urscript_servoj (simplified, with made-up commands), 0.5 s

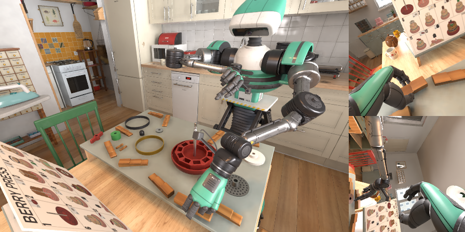R joints 100 22 -97 128 1 -86 52, 463 82 389, 88 -13 -45, 39 74 55, 40, tips 15 20 124, 24 74 125, 6 74 125, -10 40 66, -22 39 60. L joints 70 21 -58 47 52 -50 37, 726 168 138, 3 -28 -96, -99 -17 1, 22, tips 17 -28 124, 23 -66 125, 6 -65 124, -10 -43 56, -22 -42 51. Torso joints 282. Base. Camera 978 359 595, -62 -64 -45, -70 71 -3
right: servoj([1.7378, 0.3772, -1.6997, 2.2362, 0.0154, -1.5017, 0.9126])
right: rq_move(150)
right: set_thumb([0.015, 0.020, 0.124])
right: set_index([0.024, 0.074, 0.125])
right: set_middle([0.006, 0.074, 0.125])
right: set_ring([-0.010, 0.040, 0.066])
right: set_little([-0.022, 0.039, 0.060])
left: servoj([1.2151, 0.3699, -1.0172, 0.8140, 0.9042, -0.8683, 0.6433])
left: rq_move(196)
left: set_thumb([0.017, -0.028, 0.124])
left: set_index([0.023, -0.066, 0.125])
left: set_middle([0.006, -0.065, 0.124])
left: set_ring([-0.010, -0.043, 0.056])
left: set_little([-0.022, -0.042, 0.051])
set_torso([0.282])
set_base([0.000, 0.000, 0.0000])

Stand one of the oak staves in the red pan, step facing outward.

right: servoj([1.7405, 0.3778, -1.6964, 2.2376, 0.0188, -1.5025, 0.9104])
right: set_thumb([0.015, 0.019, 0.124])
right: set_ring([-0.010, 0.041, 0.066])
left: servoj([1.3795, 0.4347, -0.9643, 0.9760, 0.9904, -1.4012, 1.0667])
left: rq_move(234)
left: set_thumb([0.018, -0.047, 0.119])
left: set_index([0.022, -0.055, 0.122])
left: set_middle([0.006, -0.057, 0.122])
left: set_little([-0.021, -0.041, 0.051])
set_torso([0.280])
set_base([0.000, 0.000, -0.0002])
